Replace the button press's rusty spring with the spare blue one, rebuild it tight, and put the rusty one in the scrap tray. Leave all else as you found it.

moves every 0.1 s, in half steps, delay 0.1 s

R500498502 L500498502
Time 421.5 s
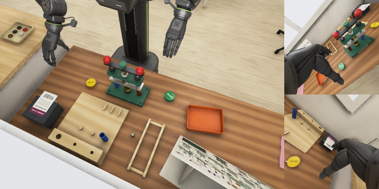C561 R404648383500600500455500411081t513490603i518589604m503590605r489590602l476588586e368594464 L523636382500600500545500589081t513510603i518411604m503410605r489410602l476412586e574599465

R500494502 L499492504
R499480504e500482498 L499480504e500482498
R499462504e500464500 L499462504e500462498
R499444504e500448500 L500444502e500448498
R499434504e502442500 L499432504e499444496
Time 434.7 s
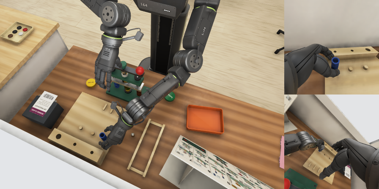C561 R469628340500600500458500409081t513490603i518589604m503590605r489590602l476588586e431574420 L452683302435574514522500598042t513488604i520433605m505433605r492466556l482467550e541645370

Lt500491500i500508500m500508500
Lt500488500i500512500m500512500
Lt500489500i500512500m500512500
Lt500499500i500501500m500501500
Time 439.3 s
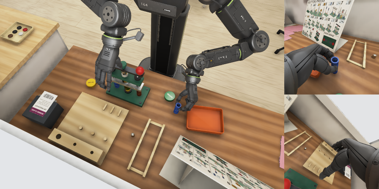C561 R469628340500600500458500409081t513490603i518589604m503590605r489590602l476588586e431574420 L534681335442576472456500590018t513476604i520445605m505446605r491464547l482465543e619651398

L499520504t501494498i499504499m500502499
Lt500498500i500501500m500501500
Lt500501500i500499500m500499500
L499500502t500501500i500499500m500498500
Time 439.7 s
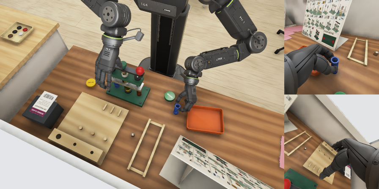C561 R469628340500600500458500409081t513490603i518589604m503590605r489590602l476588586e431574420 L534684335444578471456502590018t512476604i520445605m505446605r491464547l482465543e618653398

Lt500502500i500498500m500498500
Lt500502500i500497500m500497500
Lt500506500i500494500m500494500r500501501l500500501
Lt500511500i500489500m500489500r500501504l500501503
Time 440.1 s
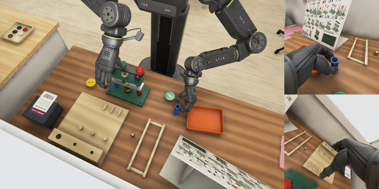C561 R469628340500600500458500409081t513490603i518589604m503590605r489590602l476588586e431574420 L533685335444578471456502590023t512478604i520442605m505444605r491464547l482465543e618653399

Lm500490500r500501503
Li500495500m500493500r500501506l501501504
Ll501501503
Ll500501503
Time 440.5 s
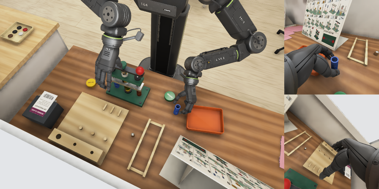C561 R469628340500600500458500409081t513490603i518589604m503590605r489590602l476588586e431574420 L533685335444578471456502590044t512489605i520432605m505433605r492466551l482467547e618653399

L501496504r500500502
L508486506
L516472512
L528452517l501500501e534450494
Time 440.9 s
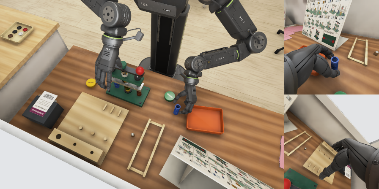C561 R469628340500600500458500409081t513490603i518589604m503590605r489590602l476588586e431574420 L534684335444578471456502590045t512489604i520432605m505432605r492466555l482468549e618652399

L533440521e541434492
L533442519
L526454517
L514470511
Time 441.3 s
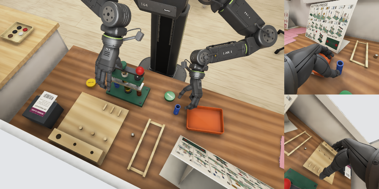C561 R469628340500600500458500409081t513490603i518589604m503590605r489590602l476588586e431574420 L539676338444578471456502590045t512490604i520432605m505432605r492466556l482468550e624643398

hold
hold
hold
hold
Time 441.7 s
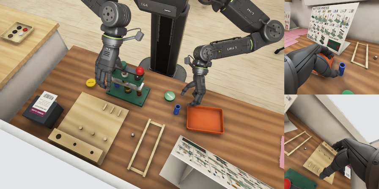C561 R469628340500600500458500409081t513490603i518589604m503590605r489590602l476588586e431574420 L541672339444578471456502590045t512490604i520432605m505432605r492466556l482468550e627638398

R501496502 L501496502
R499488502e501488498 L501486502e500486500
R499474502e501474498 L499472502e500474500
R499458504e499458498 L499456502e498458501
R499444504e501450498 L499444504e499448498
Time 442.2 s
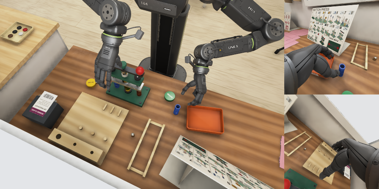C561 R469626340500600500458500409081t513490603i518589604m503590605r489590602l476588586e431572420 L541670339444578471456502590045t512490604i520432605m505432605r492466556l482468550e627636398

R499432504e502444499 L499432504e501442496
R499434502e502444499 L499434502e501444496
R499438502e502446499 L499440502e499446498
R499444502e501448498 L501444502e500448500
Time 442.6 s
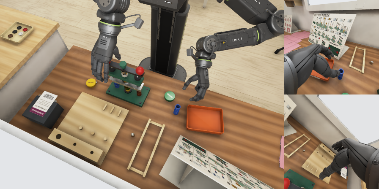C561 R469615340500600500458500409081t513490603i518589604m503590605r489590602l476588586e431563420 L541659339444578471456502590045t512490604i520432605m505432605r492466556l482468550e627627397

R499448502e501450498 L501448502e498450501
R499448502e501450498 L499448502e498450501
R499444504e501448498 L499444502e498448499
R499444504e501446498 L499444502e498448501
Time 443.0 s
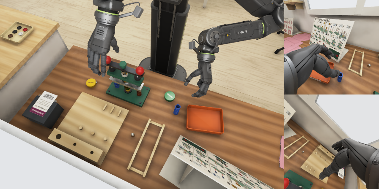C561 R469606340500600500458500409081t513490603i518589604m503590605r489590602l476588586e431554420 L541650339444578471456502590045t512490604i520432605m505432605r492466556l482468550e627618397

R499444504e501446498 L499442504e500446500
R499446502e501446498 L499444504e500448500
R499446502e501448498 L499446502e500448500
R499446502e501448498 L501446502e498448501
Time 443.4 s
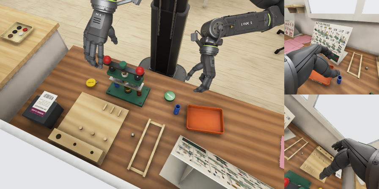C561 R469597340500600500458500409081t513490603i518589604m503590605r489590602l476588586e431545420 L541641339444578471456502590045t512490604i520432605m505432605r492466556l482468550e627609397

R499450502e501450498 L499452502e498450501
R499462504e501458496 L499462502e499458502
R499476504 L499476502e499474502
Le498490501
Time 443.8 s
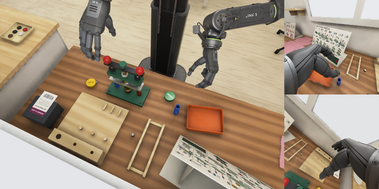C561 R469590340500600500458500409081t513490603i518589604m503590605r489590602l476588586e431536420 L541634339444578471456502590045t512490604i520432605m505432605r492466556l482468550e627600397

hold
hold
Lt501501500i500499500
Lt500504501i498495501m499507498
Lt500511501i496488501m499519488
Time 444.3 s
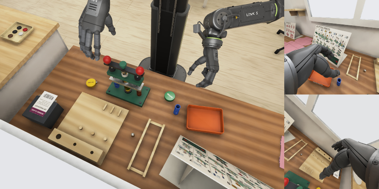C561 R469589340500600500458500409081t513490603i518589604m503590605r489590602l476588586e431535420 L541633339444578471456502590045t512490604i520432605m505432605r492466556l482468550e627599398

Lt500516499i495483499m499530469
Lt500516498i494486498m500523464
Li496492498m501511475
hold
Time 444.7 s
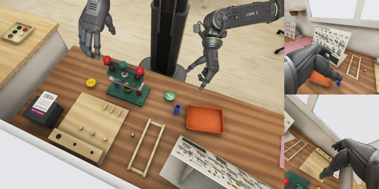C561 R469589340500600500458500409081t513490603i518589604m503590605r489590602l476588586e431535420 L541633339444578471456502590055t512505604i515414605m504462576r492466556l482468550e627599398

Lm501500495
hold
hold
Ri499500500m500489500r500496501
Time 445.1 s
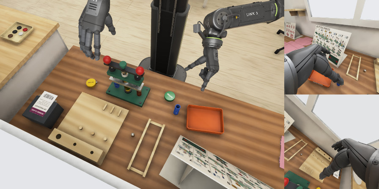C561 R469589340500600500458500409081t513490603i518589604m503590605r489590602l476588586e431535420 L541633339444578471456502590061t512510603i513411604m506463563r492466556l482468550e627599398

Ri497500500m500467492r500476499l501487505
Ri496500500m501453473r501450481l504461502
Ri496500500m502462461r502451459l506447481
Rm502481467r502472457l505462461
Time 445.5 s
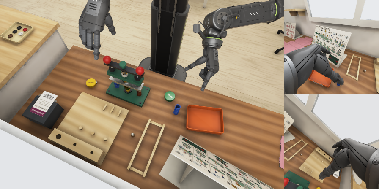C561 R469589340500600500458500409066t513490603i514589604m504547588r490549593l479559591e431535420 L541633339444578471456502590061t512510603i513411604m506463563r492466556l482468550e627599398

Rm501495483l502485465
Rr500500491l500500482
Rr500501497l501500496
R501500504l501500498
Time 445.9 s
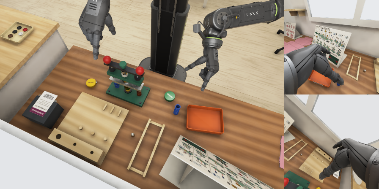C561 R469589340500600500458500409061t513489603i513589604m505536563r491533556l482533552e431534420 L541633339444578471456502590061t512510603i513411604m506463563r492466556l482468550e627599398

R511506507502502491500
R531520514507504473500l500500499
R559534522512508449500
R587542535519516422500
R616538547528524396500e464572492
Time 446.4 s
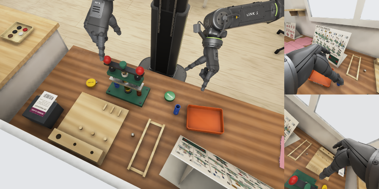C561 R475592341513599503457508410061t513489603i513589604m505536563r491534556l482532551e429537419 L541633339444578471456502590061t512510603i513411604m506463563r492466556l482468550e627599398

R633520556541536371500e457590496
R641488561556548350500
R625448555574562334500
R589408540595574322500
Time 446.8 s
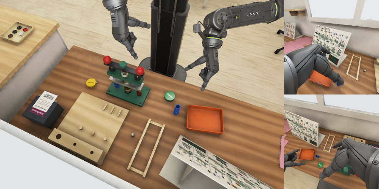C561 R498596350573568512463554424061t513489603i513589604m505536563r491534556l482532551e423551418 L541633339444578471456502590061t512510603i513411604m506463563r492466556l482468550e627599397

R530382518617580311500
R459374489638582303500
R385394463656578300500
R318438448667570296500
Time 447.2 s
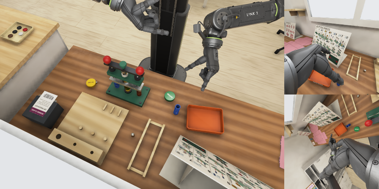C561 R509575353593469480527594479061t513489603i513589604m505536563r491534556l482532550e413574424 L541633339444578471456501590061t512510603i513411604m506463563r492466556l482468550e627599397

R270498447673562295500
R247564464672554293500
R250622495665546295500
R272666532655542298500
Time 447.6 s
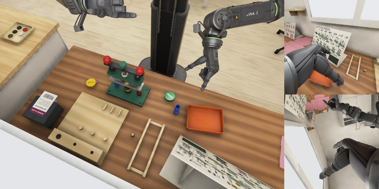C561 R473570341514460409599508511061t513489603i513589604m505536563r491534556l482532550e407598442 L541633339444578471456501590061t512510603i513411604m506463563r492466556l482468550e627598397

R309686567643540307500
R351688596633538317500
R395676617621538331500e505530636
R432654629612538348500e507516623
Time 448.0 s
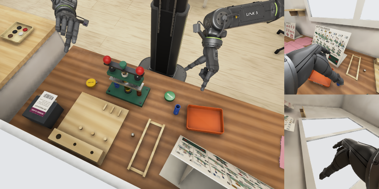C561 R438601349495548412548424456061t513489603i513589604m505536563r491534556l482532550e406611467 L541633339444578471456502590061t512510603i513411604m506463563r492466556l482468550e627599397

R464626632600534366500e509504608
R487598625589530386500e504492593
R502572612576526405500e501484575
R509552595563520425500e501482558
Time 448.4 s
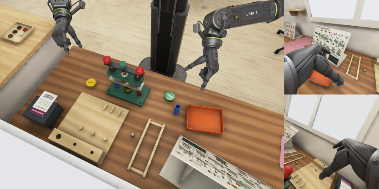C561 R431625371537578449479454414061t513489603i513589604m505536563r491534556l482532550e407612487 L541633339444578471456502590061t512510603i513411604m506463563r492466556l482468550e627599398

R510534576550516443500e498482542
R510520553537510462500e500488527
R507510531523506479500e498492515
R505504515
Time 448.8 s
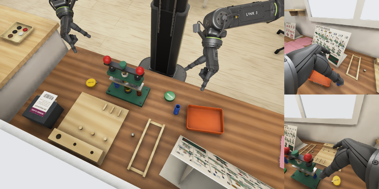C561 R433632385561572468459494409061t513489603i513589604m505536563r491534556l482532550e407609495 L541633339444578471456502590061t512510603i513411604m506463563r492466556l482468550e627599397

hold
hold
hold
hold
hold
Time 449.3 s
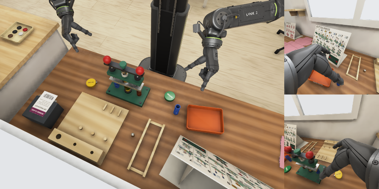C561 R433632387564571471458500409061t513489603i513589604m505536563r491534556l482532550e407609496 L541633339444578471456502590061t512510603i513411604m506463563r492466556l482468550e627599397

R501498504
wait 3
R508508500496504495500t500502501i500493502 L490498507505512503500t501498501i500503501
R518522497493508490500t500508501i500487501 L476498511509524508500t501492501i500508501
R527540494489516483500t500512501i500485501 L465498515514536511500t500489501i500511501
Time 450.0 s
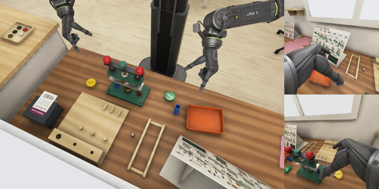C561 R434633387565570470457500410058t513490604i513585605m505536563r491534556l482532550e407609496 L540633339443578474459500591059t513509604i513413605m506463563r492466556l482468550e627598397

R535554492485520477500t500511501i500489500 L459498516515540514500t500489500i500512500
R541562490484524473500i500489500 L456498519515542514500t500492500i500512500
R545566489481524472500t500504499i500495500 L454498520515544516500t500496499i500512500
R547568488481526472500t500504498i500495500 L450500521517544516500t500495499i500505500
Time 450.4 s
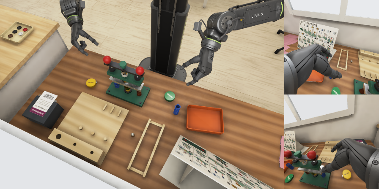C561 R440642385569558457447499415036t513503606i513568605m505536563r491534556l482532550e415618499 L532633343434575495481490598037t513496605i513429605m506463563r492466556l482468550e628595396

R550568485482524474500t500507499i500497500 L447504520516544518500t500490500i500505500
R553562476486520479500t500510500 L442512523513542521500t500493500i500501500
R555552469491514484500t500510500i501487498m500500499r500500499l500501499 L437522527507538525500t500498500i500506500m500500499r500500499l500500499
R549536469495508491500t500501500i500499500r501500500 L430542531499530532500t500501500i500501500r500500499l500499500
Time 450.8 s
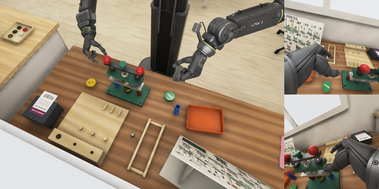C561 R448652381570543443437499422026t513512605i513564605m505536563r491534556l482532550e430631500 L523634347428567518507481598027t513489605i513435605m506463563r492466556l482468550e626596393

R538522474t500502500i500499500 L427560536490520538500t500500499i500501500r501500500
R523510485t499500500i500506501m500500501 L430576539483506541500t500494499i500504499r500500499l500500499
Rt500501500i500503500 L437584540480494539500t500498500i500499500m500500501r500500501l500501500
Rr499500500 L434582538481488533500t500498500i500501500
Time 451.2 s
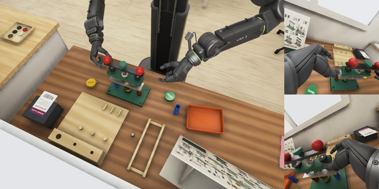C561 R454656376570540441435500424023t512514605i513563605m505536562r492534555l482533550e439637496 L511644352418552523520489597023t513487604i513439605m506463562r492466555l482467550e620608396

L429574534485488525500i500497500r500500501l500500501
L432554524490492515500
L442536517
L465518510
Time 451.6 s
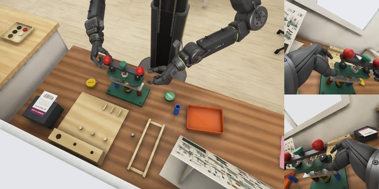C561 R454656377570540441435500424023t513514605i513564605m505536563r491534555l482533550e440637495 L500655356410542515516500599023t513486604i513436605m506463563r492466556l482467550e608628410

hold
L497500503
hold
hold
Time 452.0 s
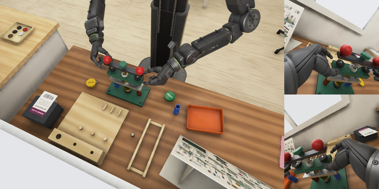C561 R454656377570540441435500424023t513514605i513564605m505536563r491534555l482533550e440637495 L497656357410541514515500599024t513486604i513436605m506463563r492466556l482467550e604632412

hold
hold
hold
L501500502
L502500501
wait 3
R529502493t500502500i500498500 L472502490t500498500i500502500
R558506485t500508499i500493499m500500499 L444506481t500496500i500503500m500500499r500500499l500500499
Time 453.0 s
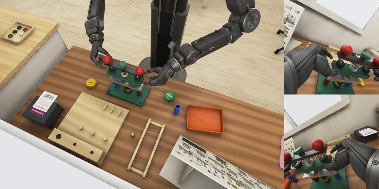C561 R454656376570540441435500424023t513514605i513564605m505536563r491534555l482533550e440637495 L497657357410541514515500599024t513486604i513436605m506463563r492466556l482467550e604632412

R568506476t500502500i500498500 L430504483t500486498i501512498m500500498r500500498l500500498
R555502469 L439502497t500497500i500502500m499500500r499500500l501500500
R525502457 L463500532498498501500t501488499i500504500m500500499r500500499l500500499
R483502451i501490500 L492502559t501486498i500502500m500500498r500500499
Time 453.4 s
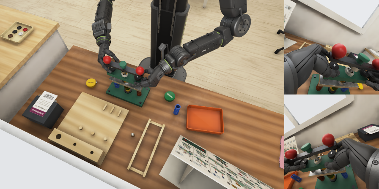C561 R463657373569540440435500424022t513517605i512569605m505536561r491534555l482533550e449641492 L486657356410541514516500599023t512488605i513442604m505463562r491466555l482467550e595635409

R453500474i500493500 L537500556t500498500i499496501m500500501r500500501l500500501
R443498513i500499500m500500504 L560498534m500502501
R479498542m500501504 L539500484i500502500m500501502
R526496545t499508499i500502500m500501501 L496498451i500510499
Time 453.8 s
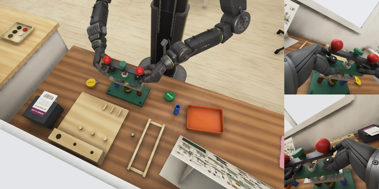C561 R457657369570540441435500424027t514509605i513561605m505536562r491534555l482533550e444641488 L492657361410541513515501599023t513482604i512429606m505463561r492466556l482467550e598637417

R556498521t499508499 L458498450i500509499e460502443
R553500490t500502500 L450498473i500503499
R521500465i500494500 L469498522i500499500
R483500455t500499500i500491499 L497500559t501493499i500499500
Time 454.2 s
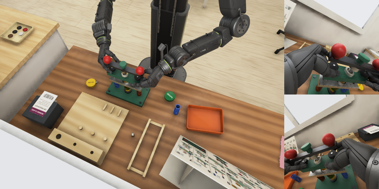C561 R463657372569540440435500424022t513517604i512568606m506537560r491534555l482533550e449642491 L486657355410541514515501599026t512489605i513439605m505463562r492466556l482467550e595636410

R453498476i500494499 L538498560t501494499
R443498513i500499500m500500503 L561500536t500498500m500501501
R476496540i500501500m500500503 L535500485m500502500
R526496545t498507499i500502500 L495498449t500501501i500511500m500501500
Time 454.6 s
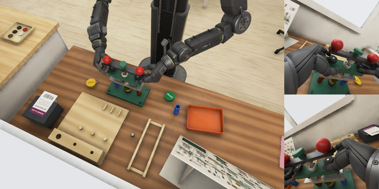C561 R457657370570540441435500424027t514509605i512561605m506537562r491534555l482533550e444641488 L492657361410541513515501599024t513483604i512429606m505462563r492466556l482467550e598636417

R556498519t499508499i500501500m500500501 L458498450t500501500i501510499
R553500490t500502500 L450498473i500503500
R520500463 L469498524i500499500
R484500455i501492500 L497498559t500492499
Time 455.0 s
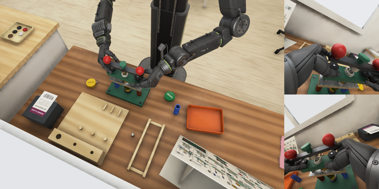C561 R463657372569541440435500424022t512517604i512568605m506536561r491534555l482533550e449642491 L486657355410541514515501599026t512490605i513440605m505464563r492466556l482467550e595636410

R453498476i501494500 L539498560t500494500
R443496513i500499500m499501503 L559500537t500498500m500501500
R478498540t500501500m499501503 L535500485m500502500
R525496543t499507499m500500501 L495498449t500501500i500511499m500501500
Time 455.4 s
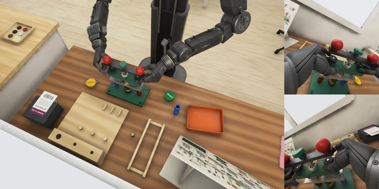C561 R457657370570540441435500424027t514509605i513561605m505536562r491534555l482533550e444641488 L492657361410541513515501599024t513482604i513429606m505463562r492466556l482467550e598637417

R556498519t499507499 L458498450i500510499e460502443
R553500490t500502500 L450498473i500503500
R521500465 L469498524i500500501
R484500455i501492499 L497500559t500492500
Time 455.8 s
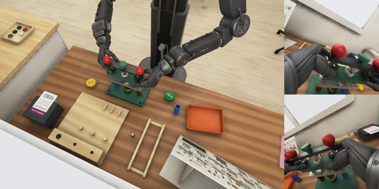C561 R463657372569541440435500424022t513517604i512567606m506536561r491534555l482533550e450642491 L486657355410541514515500599025t512490605i513439605m505464563r492466556l482467550e595636410

R453498476i501494499 L538498560t500494500i500499500
R443496513i500499500m500501503 L559498537t500498500m500502499
R478498540i500501501m500501503 L535498485m500501500
R525496543t498507499m500501501 L495498449t500501500i500511499
